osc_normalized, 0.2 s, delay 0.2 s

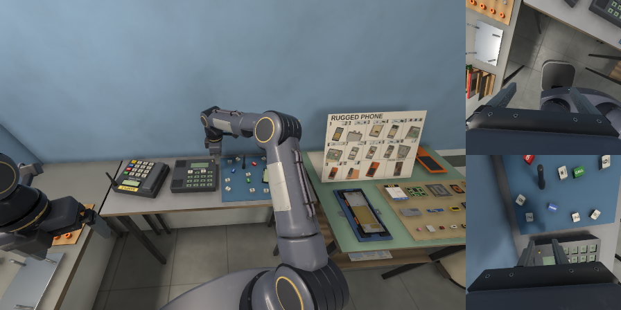R 622 -174 70, -1 -4 -100, -94 34 0, 35. L 300 232 289, 0 0 -100, 0 -100 0, 110. Base. Camera 48 -28 702, 65 -25 -72, -35 -94 0

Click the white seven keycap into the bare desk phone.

[0.005, -0.073, -0.031, 0.000, 0.000, 0.000, 0.37, 0.000, -0.002, 0.000, 0.000, 0.000, 0.000, -1.00, 0.000, 0.000, 0.000]
